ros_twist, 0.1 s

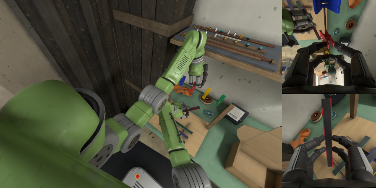R 596 60 133, 69 -36 -63, -67 -64 -38, 17, tips 18 -17 147, 18 15 146, -18 16 147, -18 -16 147. L 662 60 333, 14 -38 -91, 98 -9 18, 13, tips 19 17 145, 18 -13 144, -18 -5 140, -18 5 140. Base. Camera 105 41 787, 51 40 -77, 61 -79 -1

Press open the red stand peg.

right_twist: {linear: {x: 0.034, y: 0.013, z: 0.029}, angular: {x: -0.42, y: -0.36, z: 0.38}}
right_gripper: {position: 0.002}
right_thumb: {thumb_x: 0.000, thumb_y: 0.000, thumb_z: 0.000}
right_index: {index_x: 0.000, index_y: 0.000, index_z: 0.000}
right_middle: {middle_x: 0.000, middle_y: 0.000, middle_z: 0.000}
right_ring: {ring_x: 0.000, ring_y: 0.000, ring_z: 0.000}
left_twist: {linear: {x: 0.007, y: -0.004, z: 0.001}, angular: {x: 0.00, y: 0.00, z: 0.00}}
left_gripper: {position: 0.000}
left_thumb: {thumb_x: 0.000, thumb_y: 0.000, thumb_z: 0.000}
left_index: {index_x: 0.000, index_y: 0.000, index_z: 0.000}
left_middle: {middle_x: 0.000, middle_y: 0.000, middle_z: 0.000}
left_ring: {ring_x: 0.000, ring_y: 0.000, ring_z: 0.000}
cmd_vel: {linear: {x: 0.000, y: 0.000}, angular: {z: 0.00}}
